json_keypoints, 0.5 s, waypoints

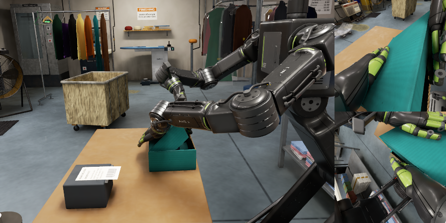R 329 -18 184, -93 32 -20, 36 56 -75, 29, tips 56 104 74, 26 141 100, 4 153 102, -18 145 98, -40 123 85. L 472 44 59, -37 -33 -86, -71 70 4, 29, tips 53 -105 74, 27 -144 96, 5 -153 102, -18 -145 97, -40 -123 85. Base. Camera 467 974 458, 0 -96 -28, -100 1 -2
{"right": {"points": [440.5, -55.9, 209.1, 320.7, -31.5, 202.7, 338.1, -4.2, 166.3], "thumb": [55.5, 103.7, 74.3], "index": [26.3, 141.4, 99.7], "middle": [4.0, 153.3, 102.3], "ring": [-18.0, 144.8, 97.5], "little": [-39.7, 123.1, 84.9]}, "left": {"points": [516.8, 84.6, 163.1, 454.3, 61.6, 60.3, 489.3, 27.4, 58.4], "thumb": [53.0, -104.8, 73.6], "index": [26.8, -144.1, 96.2], "middle": [4.5, -153.4, 101.9], "ring": [-18.0, -145.1, 97.3], "little": [-39.8, -123.1, 84.8]}, "base": [0.0, 0.0, 0.000]}

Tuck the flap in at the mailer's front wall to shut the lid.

{"right": {"points": [439.7, -56.5, 222.6, 327.8, -31.7, 179.6, 356.0, -4.4, 150.1], "thumb": [56.0, 103.5, 74.2], "index": [26.7, 143.8, 96.1], "middle": [5.0, 154.3, 100.3], "ring": [-17.6, 144.6, 97.6], "little": [-39.8, 123.3, 84.2]}, "left": {"points": [510.1, 82.6, 158.5, 451.1, 62.1, 52.9, 487.1, 25.9, 52.1], "thumb": [57.8, -101.7, 75.5], "index": [27.3, -143.3, 97.1], "middle": [4.0, -152.9, 102.5], "ring": [-17.7, -144.7, 97.8], "little": [-39.8, -123.1, 84.7]}, "base": [-0.1, 0.1, 0.000]}
